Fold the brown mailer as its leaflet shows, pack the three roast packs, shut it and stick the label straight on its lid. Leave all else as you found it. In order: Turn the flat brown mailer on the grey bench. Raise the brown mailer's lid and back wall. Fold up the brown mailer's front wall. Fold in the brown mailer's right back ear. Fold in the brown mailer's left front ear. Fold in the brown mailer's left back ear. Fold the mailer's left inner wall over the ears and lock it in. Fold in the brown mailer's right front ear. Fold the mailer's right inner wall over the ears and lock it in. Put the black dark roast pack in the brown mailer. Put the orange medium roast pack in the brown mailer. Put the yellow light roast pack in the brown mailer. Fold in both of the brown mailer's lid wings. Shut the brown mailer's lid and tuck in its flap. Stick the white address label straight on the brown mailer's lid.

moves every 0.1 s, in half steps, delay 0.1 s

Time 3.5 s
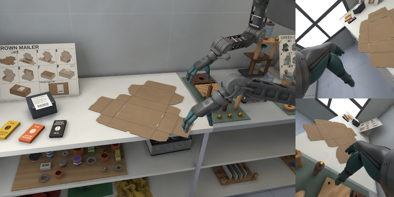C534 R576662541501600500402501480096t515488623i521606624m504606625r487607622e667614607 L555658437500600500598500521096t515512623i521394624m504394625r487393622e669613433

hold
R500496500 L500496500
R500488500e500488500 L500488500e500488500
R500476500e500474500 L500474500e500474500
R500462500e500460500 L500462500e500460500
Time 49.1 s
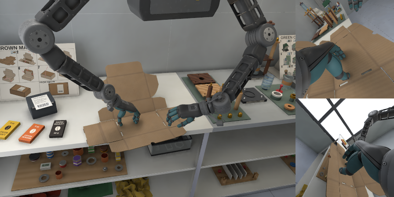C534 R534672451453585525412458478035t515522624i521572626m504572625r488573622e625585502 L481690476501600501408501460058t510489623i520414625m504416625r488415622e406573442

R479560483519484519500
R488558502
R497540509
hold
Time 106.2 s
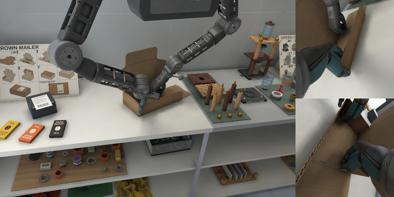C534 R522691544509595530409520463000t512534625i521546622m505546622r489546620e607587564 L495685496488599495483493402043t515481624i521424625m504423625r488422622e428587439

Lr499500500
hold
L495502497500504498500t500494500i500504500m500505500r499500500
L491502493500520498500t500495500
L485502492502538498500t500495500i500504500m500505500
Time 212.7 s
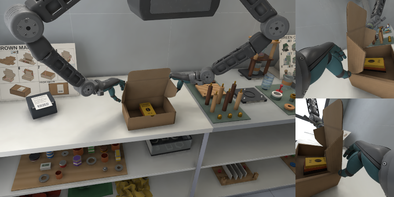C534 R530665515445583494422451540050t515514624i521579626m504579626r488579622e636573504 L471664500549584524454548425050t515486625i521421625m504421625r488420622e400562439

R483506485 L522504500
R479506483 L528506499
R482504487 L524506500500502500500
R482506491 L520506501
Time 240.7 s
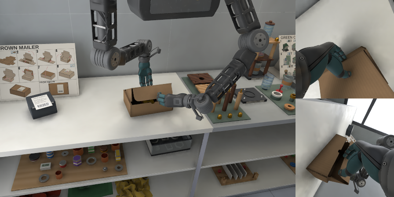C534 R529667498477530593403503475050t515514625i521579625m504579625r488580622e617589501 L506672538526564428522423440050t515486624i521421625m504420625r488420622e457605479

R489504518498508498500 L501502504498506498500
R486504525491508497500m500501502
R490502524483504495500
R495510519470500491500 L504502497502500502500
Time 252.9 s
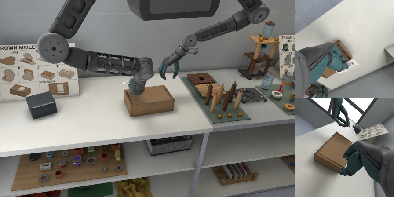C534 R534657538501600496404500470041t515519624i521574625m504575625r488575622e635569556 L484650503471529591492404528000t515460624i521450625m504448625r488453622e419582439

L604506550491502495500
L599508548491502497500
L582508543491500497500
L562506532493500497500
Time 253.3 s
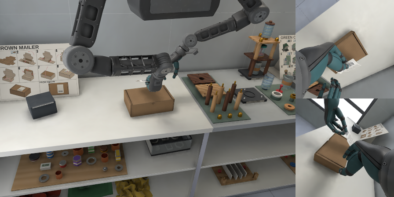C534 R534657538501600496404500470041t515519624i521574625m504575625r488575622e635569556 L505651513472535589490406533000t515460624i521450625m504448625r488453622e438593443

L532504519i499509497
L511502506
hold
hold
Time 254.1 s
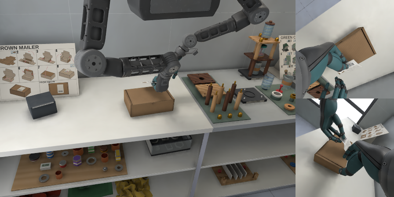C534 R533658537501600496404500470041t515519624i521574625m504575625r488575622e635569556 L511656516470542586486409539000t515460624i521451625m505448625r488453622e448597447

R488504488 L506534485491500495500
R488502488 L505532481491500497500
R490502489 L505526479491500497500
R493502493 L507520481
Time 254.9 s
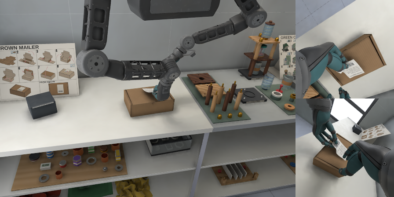C534 R530659534501600496404500470041t515519624i521574625m504575625r488575622e633573554 L513666510470549582483413547000t515459624i522451625m505448625r488453622e450597446

hold
hold
R489500496 L504496501500498500500
R476502492 L506494501500496500500
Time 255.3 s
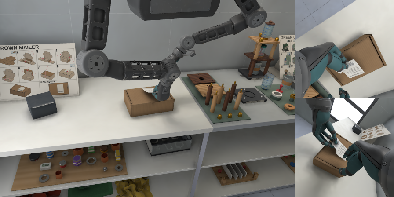C534 R530659534501600496404500470041t515519624i521574625m504575625r488575622e633573554 L513666510470549582483413547000t515459624i522451625m505448625r488453622e450597446

R463506486 L508498501500494500500
R461508484 L506504501
R474506490
R489502498
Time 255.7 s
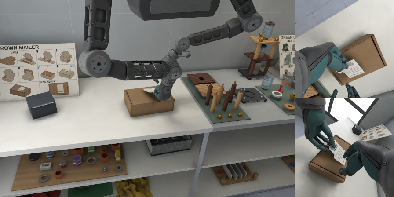C534 R523660531501600496404500470041t515519624i521574625m504575625r488575622e628579552 L514666510468549581482413546000t515459624i522451625m505448625r488453622e452597446

R500500500
Lt505471486
R496500499
R476500492
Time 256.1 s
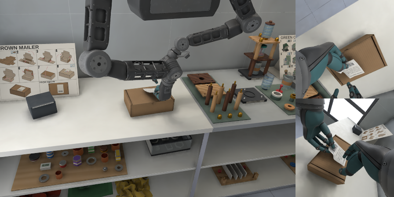C534 R522660531501600496404500470041t515519624i521574625m504575625r488575622e627580552 L514666510468549581482413546000t515459624i522451625m505448625r488453622e452597446

R453506486
R434528479e442550492
R432548479
R455554487
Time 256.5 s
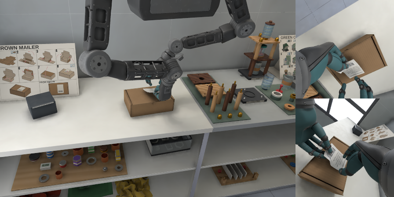C534 R512664528501600495404500470041t515519624i521574625m504575625r488575622e621586550 L514666510468549581482413546000t515459624i522451625m505448625r488453622e452597446

R483546493
R502534500
R504522501
R507518503
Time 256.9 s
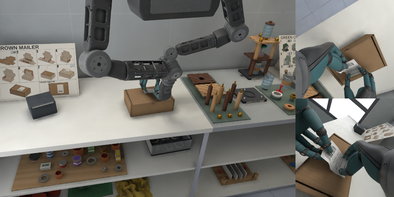C534 R508672527501600496404499470040t515519624i521574625m504574624r488575622e613591549 L514666510468549581482413546000t515459624i522451625m505448625r488453622e452598446

R511520504500500498500
R513522504t500501500
Rt500503500i500499500
Rt501507500i500496500m500499501 Lt506471485
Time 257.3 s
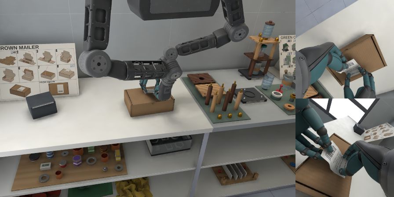C534 R508672527500600495404499470040t515519624i521574625m504574624r488575622e613591549 L514666510468549581482413546000t515459624i522451625m505448625r488453622e452597446

Rt501508500
Lt504477490i498513495m500506497
Rt500506500 Lt501492497i499504498m500502499
Rt500504500i500501500 Lt499501500i500499500m500499500r500499500
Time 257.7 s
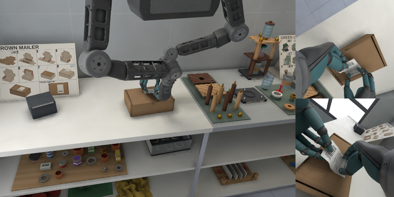C534 R509672527501600496404499470037t515521624i521571625m505575624r488575622e614591549 L514666510468549581482413546000t517460624i524451625m504448624r488453622e452598446

Rt500502500 Lt499503500i498497501m500496500r500496500
Rt500502500i500502500 Lt499504500i500494501m500494500r500494500
Rt500501500m499499501 Lt499511500i500486500m500489501r500488500
Rt500501500 Lt499508500i500483499
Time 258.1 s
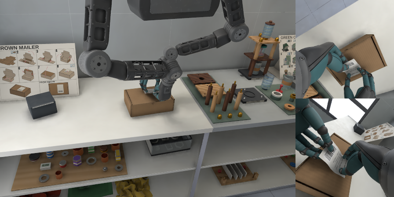C534 R509672527501600496404499470038t515520624i521572625m505575624r488575622e614591549 L514666510468549581482413546003t515464624i522448626m504443625r488448622e452598446

Ri500501500 Li499483498r500493499
Rt500501500 Li498487497r500494500
Li499499500
Rt500502500m500499501 Li500505501m499500499
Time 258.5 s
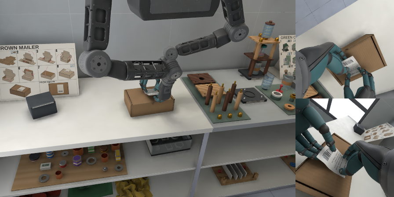C534 R509672527500600496404499470039t515520624i521573625m504575624r488575622e614591549 L514666510468549581482413546024t515471624i521428624m504436626r488437622e452598446

Rt500503500i500499500 L504498497i500507501
L503498493
Rt500504500 L504496487i500502500
Rt500503500 L507496479
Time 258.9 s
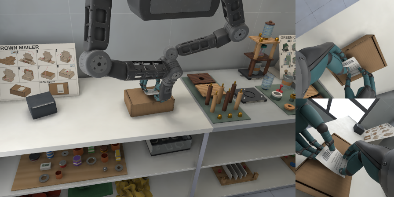C534 R509672527500600496404499470039t515520624i521572625m504575624r488575622e614591549 L514666509468549581482413546021t515471624i521435625m504436625r488436622e452597446

L515494467
L517496459
Rt500502500 L511496470
hold
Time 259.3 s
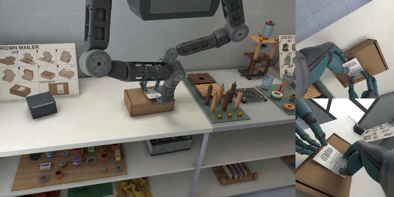C534 R509672527500600496404499470038t515520624i521572625m504575624r488575622e614591549 L517665502468549581482413546020t515471624i521436625m504436625r488436622e453596444

L500500500
hold
R508518501 L498500498
R506508499 L482496491500508500500
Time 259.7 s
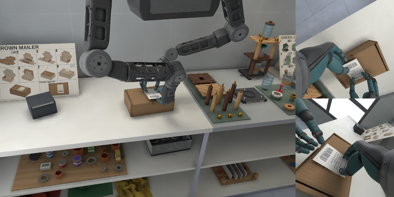C534 R509672527500600496404499470039t515520624i521572625m504575624r488575622e614591549 L517665502468549581482413546020t515471624i521436625m504436625r488436622e453596443

R503494495 L462492480498516500500
R505482481500502498500 L442490469498526500500
R508476464t500498500i500502500m500500501 L429488465500532500500
R513494455 L421486463500536500500
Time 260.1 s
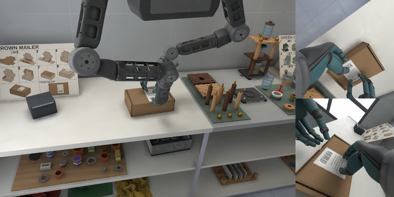C534 R510670525501600496404500471036t515522624i521572625m504574625r488575622e614591548 L509663498479550584488413549020t515471624i521436625m503436625r488436622e444594441

R513514457 L419484465500534500500
R508522474 L412482472500524500500
R507522491 L407478477500516500500
R504518501 L402476484500510500500
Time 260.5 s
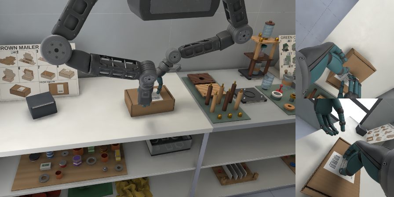C534 R512672518502600496404500471039t515520624i521574625m504574626r488575622e616591543 L493659491496550586498414550020t515471624i521436625m503436625r488436622e421583440

R509516503m500501500 L400474486502508500500
R506504501 L401474488502508500500
R504492497t500499501m499502501 L405474490500508502500
R503480483 L419478491500506502500
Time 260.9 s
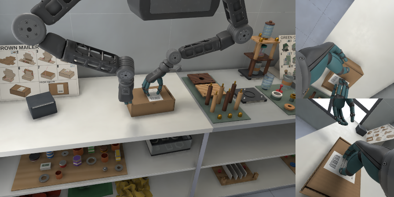C534 R512672518501600496404500471039t515520624i521574625m504574625r488575622e616591543 L473654488502550587501413550020t515471624i521436625m503436625r488436622e403567440

R507474468 L440482492500504500500
R513492457 L469490495
R513514459m501499500
R510524474
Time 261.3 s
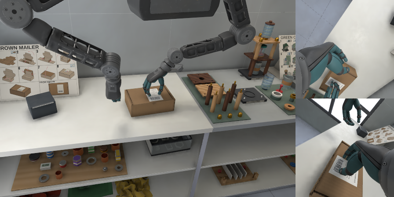C534 R513669511502600496404500471041t515519625i521574625m503575626r488575622e618591539 L463651487504550586503414550020t515471624i521436625m503436625r488436622e394554442

R507522493 L500502500
R505516503
R507516503
Rm499501500
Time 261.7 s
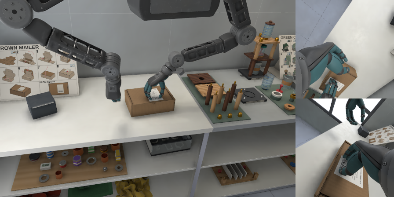C534 R514672509501600495404500471040t515519625i521574625m505574625r488575622e618591537 L463651487504550586503413550020t515471624i521436625m503436625r488436622e394554442

hold
Rm499501501
hold
Rt501500500
R502506502500500500500
R500498500
R500488498
R502476500m500501501
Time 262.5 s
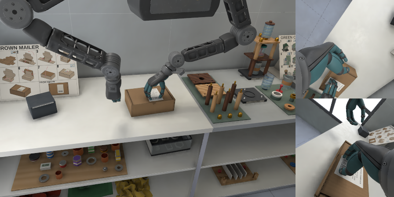C534 R515672509501600496404500471040t515519624i521574625m504574625r488575622e618591537 L463651487504550586503413550020t515471624i521436625m503436625r488436622e394555442

R512462508
R526452520
R544444533m500499499
R560442543
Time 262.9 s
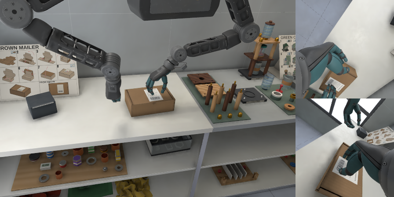C534 R518664512501600496404500471040t515519624i521574625m504575626r488575622e622589539 L463651487504550586503413550020t515471624i521436625m503436625r488436622e394554442

R574452553
R582466555
R587476558
R584478555
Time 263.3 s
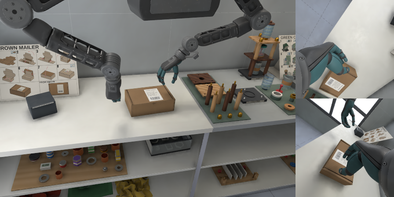C534 R533655522501600496404500471040t515519624i521574625m504574625r488575622e635574547 L463651487504550586503413550020t515471624i521436625m503436625r488436622e394554442

R571480547
R553486536
R528494520
R509498507
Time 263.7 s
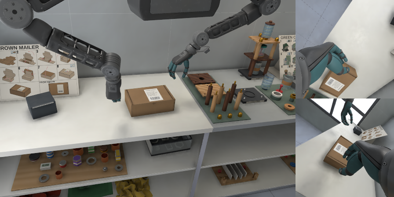C534 R546651531501600496404500471040t515519624i521574625m504574625r488575622e643557554 L463651487504550586503413550020t515471624i521436625m503436625r488436622e394554442

hold
hold
hold
R500500500
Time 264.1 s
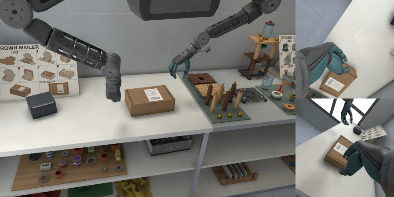C534 R547651531501600496404500471040t515519624i521574625m504574625r488575622e644556554 L463651487504550586503413550020t515471624i521436625m503436625r488436622e394554442

hold
hold
hold
hold
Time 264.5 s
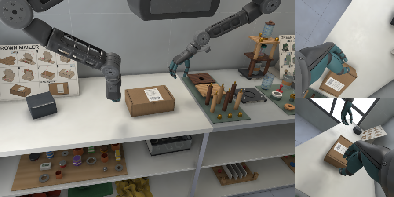C534 R547651531501600496404500471040t515519624i521574625m504574625r488575622e644556554 L463651487504550586503413550020t515471624i521436625m503436625r488436622e394554442

hold
hold
hold
hold
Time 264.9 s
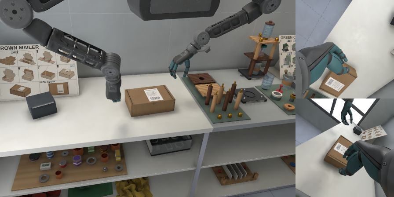C534 R547651531501600496404500471040t515519624i521574625m504574625r488575622e644556554 L463651487504550586503413550020t515471624i521436625m503436625r488436622e394554442

done
